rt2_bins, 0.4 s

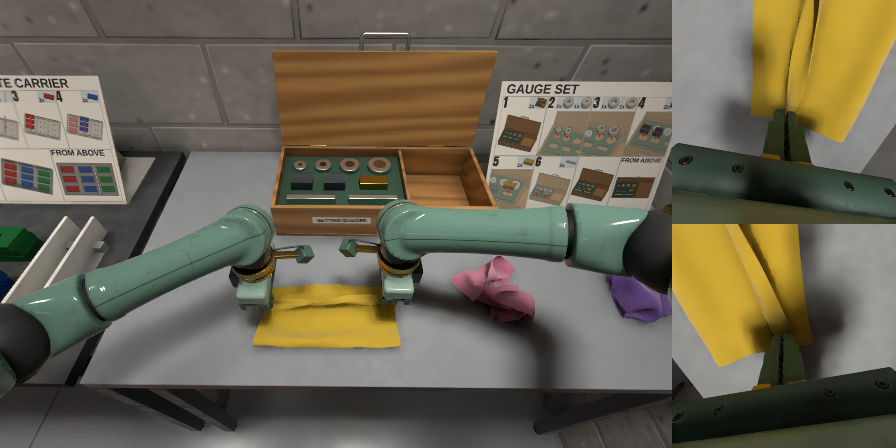R 424 -103 27, 0 0 -100, 100 -3 0, 2. L 415 134 25, -1 0 -100, -100 1 1, 3. Base. Head 0 50. Camera 126 0 602, 64 0 -77, 0 -100 0

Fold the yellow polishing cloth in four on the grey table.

0 132 128 127 128 128 128 195 132 128 126 128 128 128 196 128 128 128 128 128
